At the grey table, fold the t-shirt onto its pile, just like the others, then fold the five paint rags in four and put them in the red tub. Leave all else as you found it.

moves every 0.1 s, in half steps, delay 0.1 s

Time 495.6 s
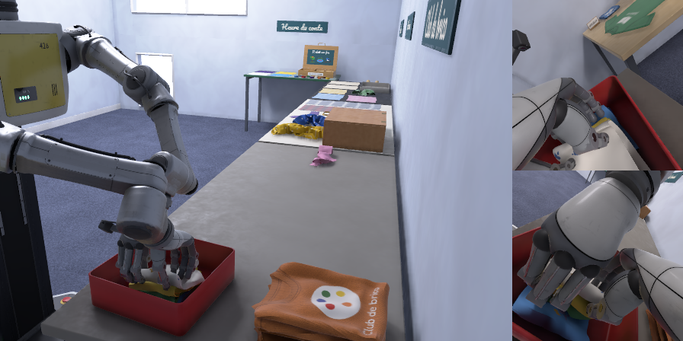C519 R455636442500600501535498594028t515528634i525573635m506573636r488574631e370550422 L435636448500600499535501594028t515471634i525427636m506427635r488426632e420549544

hold
hold
R497500501
L498498506
R497492501 L497490503
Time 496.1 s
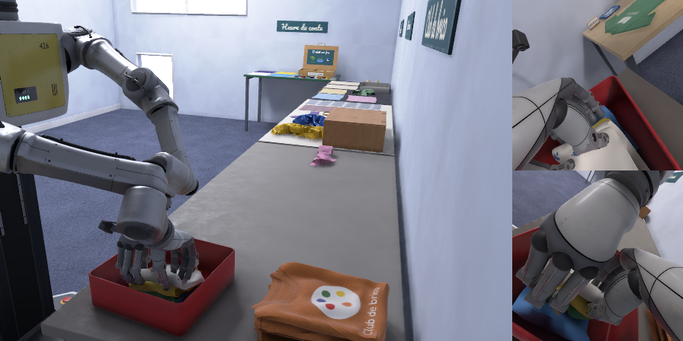C519 R455636442500600501535499594028t515528634i525573635m506573636r488574631e370550422 L435636447500600499535501594028t515471634i525427636m506427635r488426632e420550544

R496482499 L496482500
R495478496 L494478498e497498497
R495478496 L494478498
R497478497 L496480499
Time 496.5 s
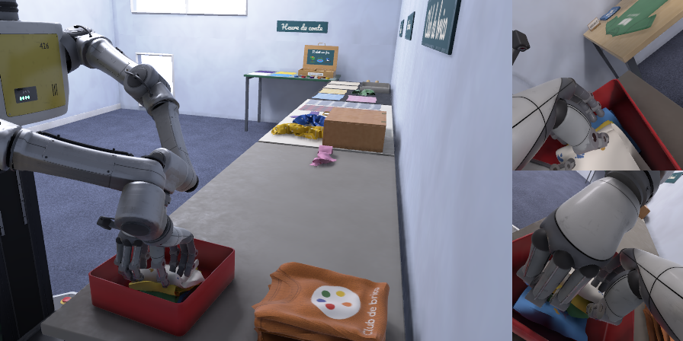C519 R455632441501600501535499594028t515528634i525573635m506573636r488574631e369547420 L434632446500600499535501594028t515471634i525427636m506427635r488426632e421547544

R497476501 L497476501
R500466511 L502464511e517478513
R504454519 L505452521
R505448526 L507448526
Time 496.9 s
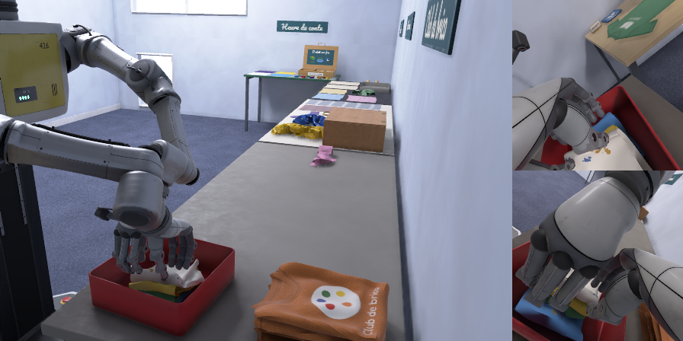C519 R455627441501600501535499594028t515528634i525573635m506573636r488574631e368545419 L435627446500600499535501594028t515471634i525427636m506427635r488426632e423543546

R506448528e511468500 L506448530
R512454537e517470506 L509456538
R516460547e519478512 L514462548
R518464554e525482514 L519464552
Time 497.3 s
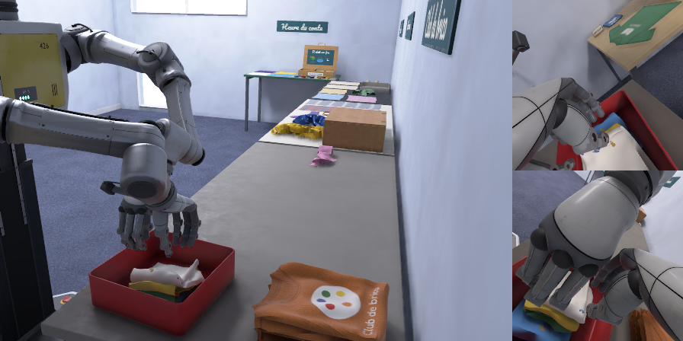C519 R457616446501600501535499594028t515528634i525573635m506573636r488574631e369538418 L436616452500600499535501594028t515471634i525427636m506427635r488426632e430531553

R516468549 L518468549
R508480531 L509480531
R500492511
hold
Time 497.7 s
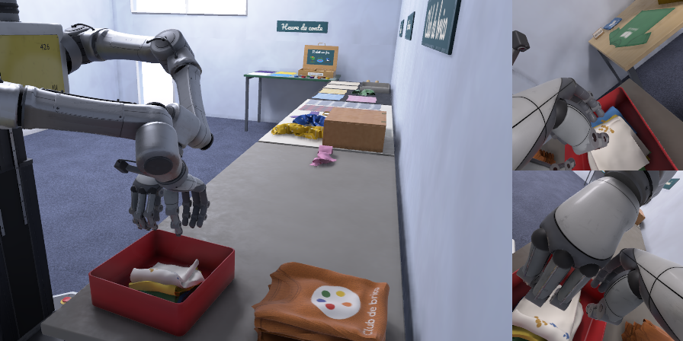C519 R460609456500600501535499594028t515528634i525573635m506573636r488574631e371534419 L440610462500600499535501594028t515471634i525427636m506427635r488426632e436524561

hold
hold
hold
R500500506
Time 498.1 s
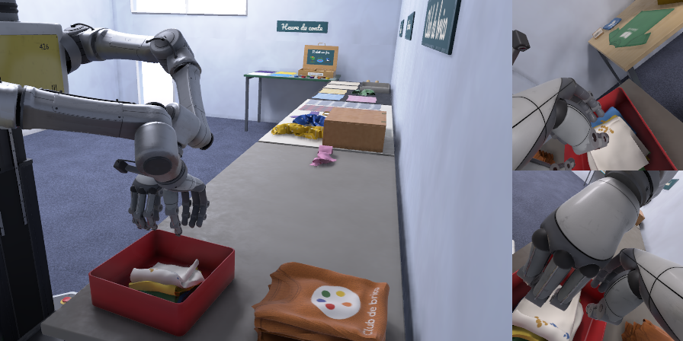C519 R460610455500600501535499594028t515528634i525573635m506573636r488574631e371534419 L440610461500600499535501594028t515471634i525427636m506427635r488426632e436524561

R500500506 L499500504
hold
R499500504
L499500504
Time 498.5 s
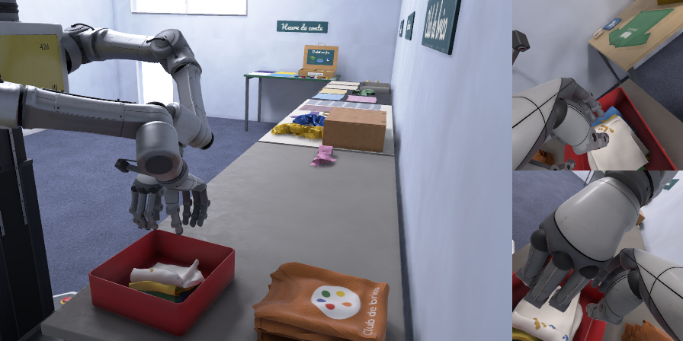C519 R460610456500600501535499594028t515528634i525573635m506573636r488574631e372534420 L440610461500600499535501594028t515471634i525427636m506427635r488426632e436524561

Rm500499500 Li500502500r500501500
R495498509500506500500t501504500i500496500m500496500r500496500 L509498527500494500500t501496500i500504500m500504500r500504500
R492498516500516500500t500504499i500497499m500498499 L525496559500484500500t500495499i500504499m500502499
R490496522497524501500t501515496i499492498m500496498 L537494583500476500500t501485496i499509497m500504498
R489496524497526501500t500501500i500499500m500498500 L540494592500474500500t500499500i500501500m500502500
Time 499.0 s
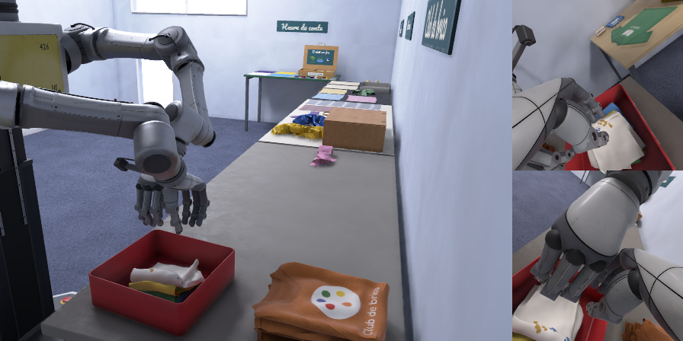C519 R460609457500600501542499591021t516532634i525569635m506570635r488570631e369532418 L444609469500600499527501596020t516467634i525431635m506430635r488430632e440518571

R489496524498526499500t500505499i500497500m500498500 L539496590500474500500t500496499i500503499m500502500
R488498519501526498500t501514496i499492498m500495499 L539496588502474501500t500489496i499507498m500504499
R488498519500526500500t499498501i500501500m500500501 L538494585502474501500t499502501i500499501m500499501
R488498521500526500500t498491503m500502501e499468497 L538496587502476501500t498508503i501495502m500499501
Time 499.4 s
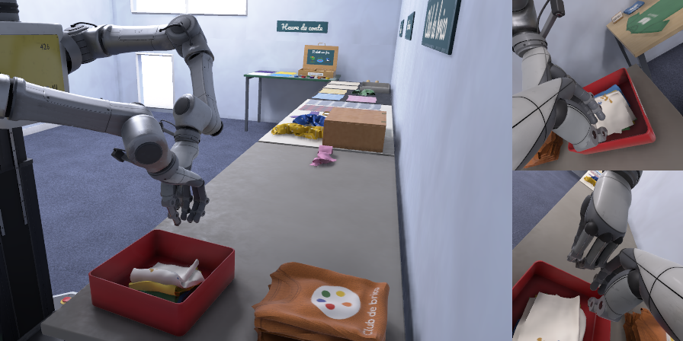C519 R458609462500600500559500581003t518545631i524562633m506566634r488570631e366527415 L452608488500600499508501600004t518457631i524439633m506433634r488430632e444510587

R486504537498528499500i501506502e506466502 L543504583500474500500
R477512555497532501500t499495501 L550512572496468499500i500497500
R470520572499534504500 L552522567494466498500
R466524577499534504500 L553524563493466495500
